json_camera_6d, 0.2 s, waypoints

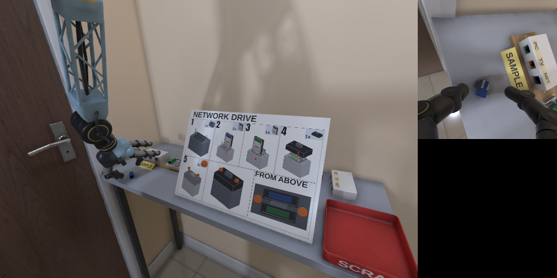R -322 118 765, 3 57 82, 72 -58 37, 55, tips 0 -41 176, 30 124 157, 0 38 178, -30 123 159. Camera 412, -8 -93 -37
{"arm": {"position": [-0.322, 0.118, 0.765], "rotation": [-0.691, -0.583, 0.427, 0.722, -0.584, 0.372], "gripper": 0.055, "thumb": [0.000, -0.041, 0.176], "index": [0.030, 0.124, 0.157], "middle": [0.000, 0.038, 0.178], "ring": [-0.030, 0.123, 0.159]}}

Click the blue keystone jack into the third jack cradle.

{"arm": {"position": [-0.322, 0.114, 0.765], "rotation": [-0.802, -0.428, 0.416, 0.593, -0.654, 0.470], "gripper": 0.056, "thumb": [0.000, -0.042, 0.175], "index": [0.030, 0.125, 0.157], "middle": [0.000, 0.038, 0.178], "ring": [-0.030, 0.124, 0.157]}}
